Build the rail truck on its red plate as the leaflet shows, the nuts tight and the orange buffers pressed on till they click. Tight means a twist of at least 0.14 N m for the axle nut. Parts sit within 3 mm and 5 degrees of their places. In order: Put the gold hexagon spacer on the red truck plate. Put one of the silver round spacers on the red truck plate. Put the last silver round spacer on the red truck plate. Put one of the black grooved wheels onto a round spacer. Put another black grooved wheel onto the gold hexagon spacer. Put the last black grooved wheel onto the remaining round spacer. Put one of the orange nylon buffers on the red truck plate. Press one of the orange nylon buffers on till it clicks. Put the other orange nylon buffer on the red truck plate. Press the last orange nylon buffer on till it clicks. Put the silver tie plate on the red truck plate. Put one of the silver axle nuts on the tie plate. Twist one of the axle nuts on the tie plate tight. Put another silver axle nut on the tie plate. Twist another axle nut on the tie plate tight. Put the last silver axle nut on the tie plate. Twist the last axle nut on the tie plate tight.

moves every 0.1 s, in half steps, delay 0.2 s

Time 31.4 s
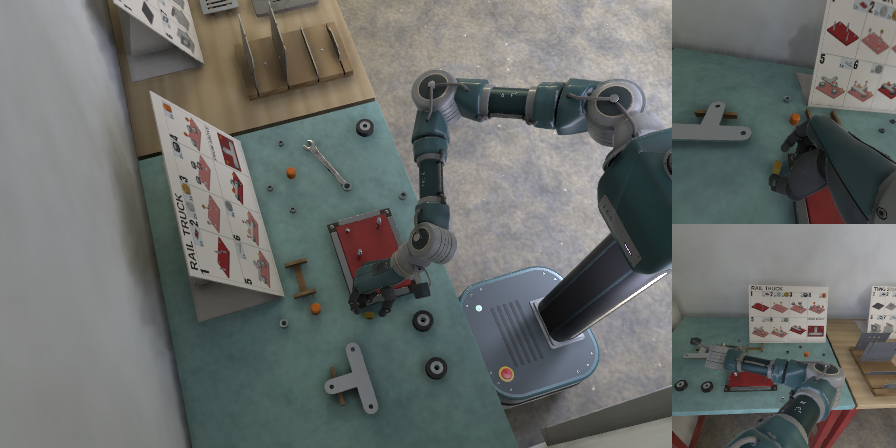C565 R521804341495591459401500511023t515521625i515573625m506544575r490540566l478539559e558754440

R504524498t500507500i500495500
R502526498500498500500
R502518498t500506500i500495500
R502510500t500505500i500495500
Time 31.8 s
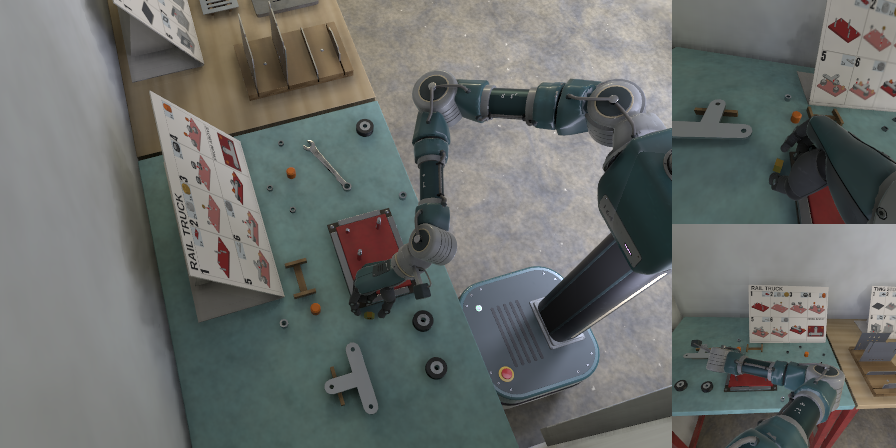C565 R521807341495591459401500510017t515525625i515570625m506544574r490540566l478539559e559755440

Rt500505500i500495500
Rt500505500i500495500
Rt500502499i500498499
Rt501506498i501494498m500500499l500500499
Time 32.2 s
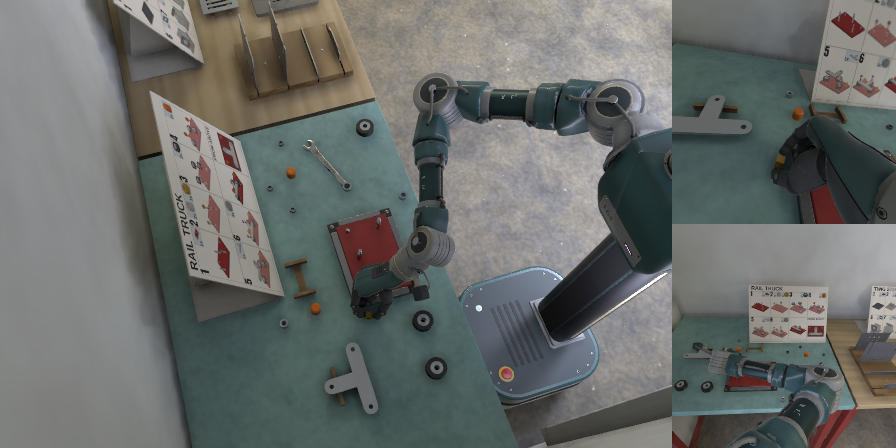C565 R521809341496591459400500510009t515530625i515565626m506544574r490540566l479539559e559756440

Rt501511496i502489496m500500497r500500497l500500497
Rt501513496i502487497l501500497
R504500498m500500497r500500497
Ri501488497m500500497r500500497l501501498
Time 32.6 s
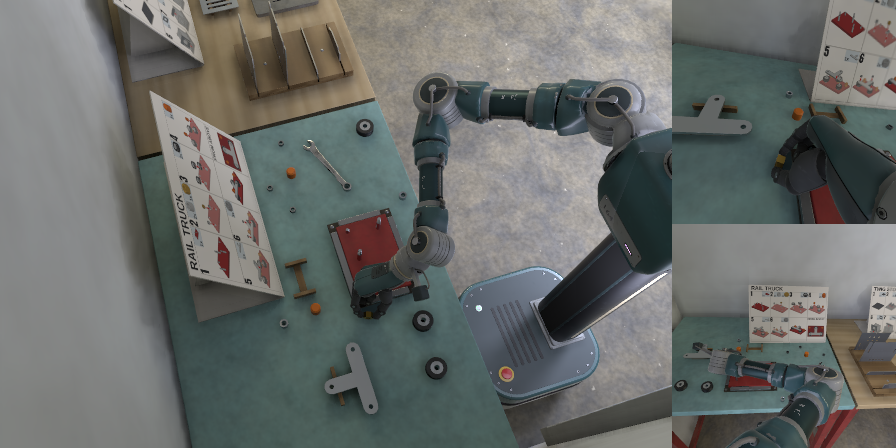C565 R521809341496591460400500510007t515532624i516564625m506544573r491540564l479539558e559756440

Rm500500497l500500498
Rm500500497r500500497l500500498
R504496498m500500497r500500497l500500498
R504490496502502500500
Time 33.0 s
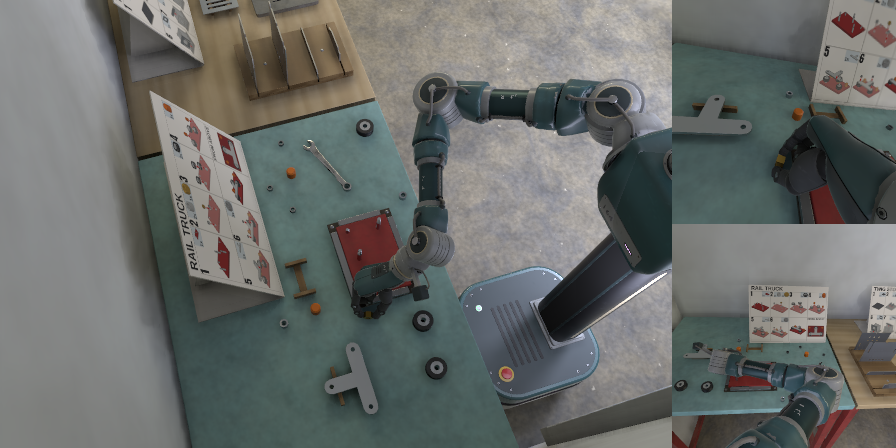C565 R521809341496591460400500510007t515532624i515563625m506544569r491540561l479540555e559756440

R502484494516502499500t501510497i502490497m500500497r499501498l500501498
R504482490532500496500t500506498i501494498m500500497l500501498
R503486486540500496500i501495498m500501498r499501499
R503490486540500496500t501508498i501494498r500502499e471474431
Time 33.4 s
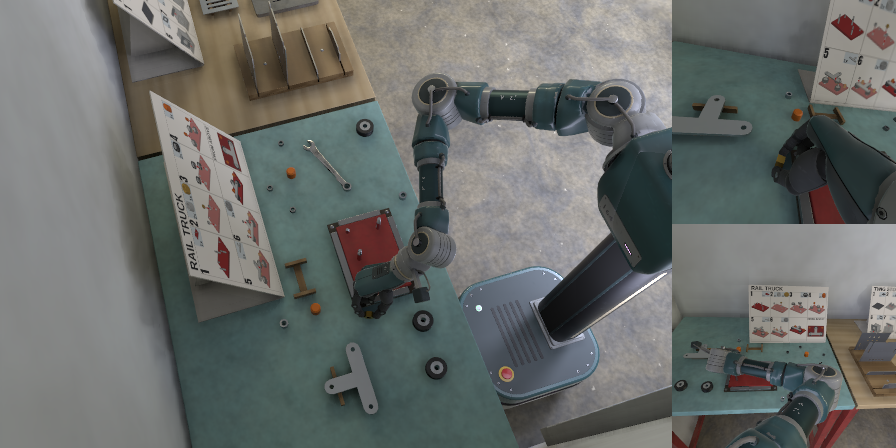C565 R521807341496594467401500510008t515531624i516563625m507544566r490540558l479541553e556754435

R503494486540500496500t501509498i501492498m500501499e475474429
R503494486540500496500t501507498i501493498e478478425
R503496484540500496500t500505499i500495499m500499500l500500501e484482423
R503498484540500496500m500499502r500500501e488482420
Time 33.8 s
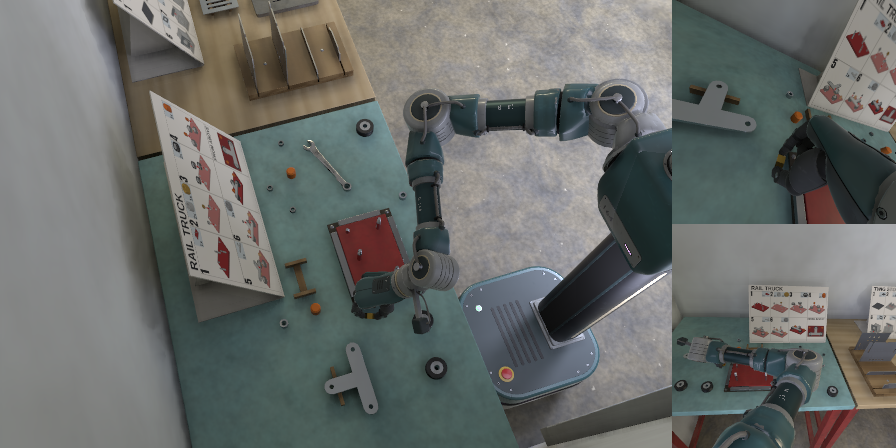C565 R522806339500600495401500510008t515532624i516564625m507545564r490542557l479541552e551749420

R503500484540500496500t501505499
R503502486540500496500r500500501
R503502486540500496500
R503504488540500498500
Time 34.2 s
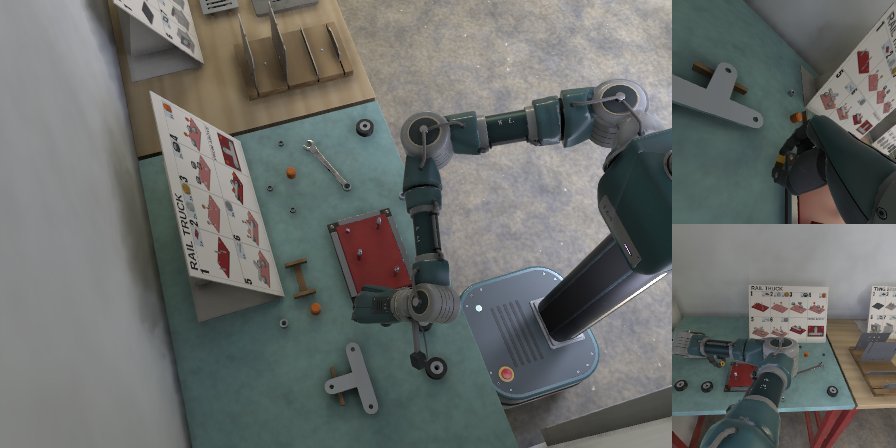C565 R522805337503597524401501510008t515531624i515564625m507544565r490542558l478541552e549746403

R503504488540500498500
R502504490540500496500
R502506492540500496500
R502508492536500498500
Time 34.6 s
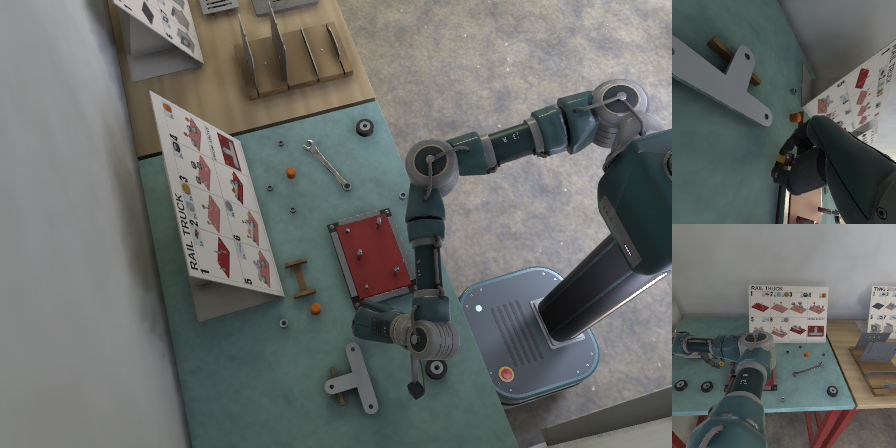C565 R522806336506585552401500510008t515531624i515564625m507544565r490542558l478541553e551745387

R504504494522500499500
R504500498508500500500
hold
hold
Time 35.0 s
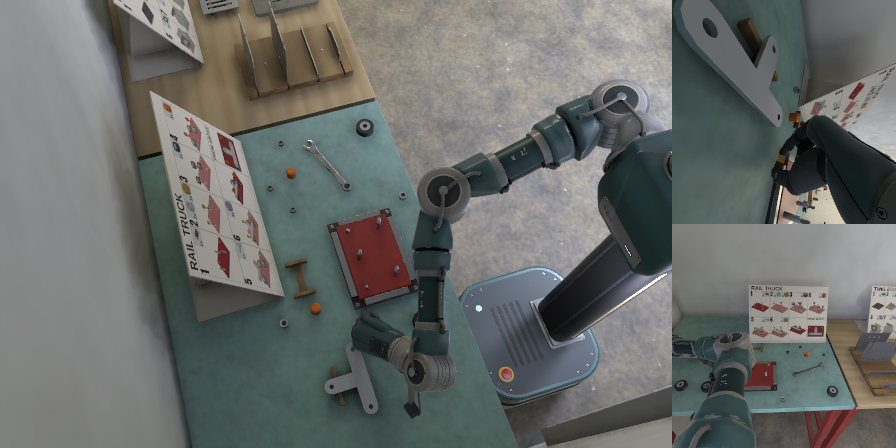C565 R522807335507572569401500510008t515531624i515564625m507544565r490542558l478541553e555746378

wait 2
R502500500
R502502500
R502504500t499505499i501494499m500500501l501500501
R502504500
